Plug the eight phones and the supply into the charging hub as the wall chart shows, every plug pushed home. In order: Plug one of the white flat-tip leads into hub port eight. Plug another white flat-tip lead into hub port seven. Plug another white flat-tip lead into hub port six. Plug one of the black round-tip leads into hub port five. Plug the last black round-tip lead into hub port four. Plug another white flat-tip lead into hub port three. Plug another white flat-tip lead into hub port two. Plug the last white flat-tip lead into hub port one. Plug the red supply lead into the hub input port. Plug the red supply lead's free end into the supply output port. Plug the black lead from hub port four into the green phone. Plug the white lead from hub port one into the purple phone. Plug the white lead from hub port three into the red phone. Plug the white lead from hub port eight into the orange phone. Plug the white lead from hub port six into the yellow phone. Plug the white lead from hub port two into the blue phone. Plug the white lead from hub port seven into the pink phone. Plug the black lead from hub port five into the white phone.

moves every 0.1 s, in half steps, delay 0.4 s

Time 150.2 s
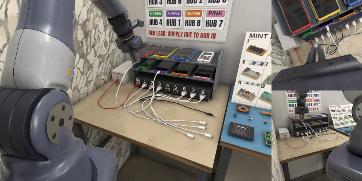C529 R495574452525591534582499443011e466473363

R504498505500500500500
R504498502
R502498501
hold
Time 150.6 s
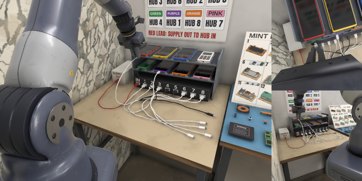C529 R496573462520591537588500452011e468478369

hold
hold
hold
R501498498
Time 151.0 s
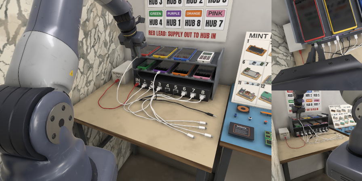C529 R497573463520591537588500452011e468479369

R502498496
hold
hold
R501500498
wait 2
R503496504
R505496507
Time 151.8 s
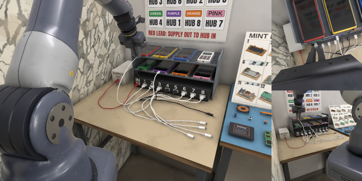C529 R497573463520591537588500452011e468479369

R507498508
R505498507
R507498508
R508498511
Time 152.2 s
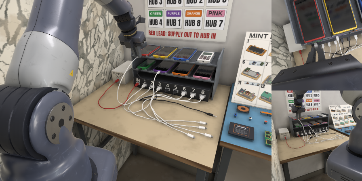C529 R497573464520591537588500452011e469480370

R509498514
R510498514
R507498513
R505498507
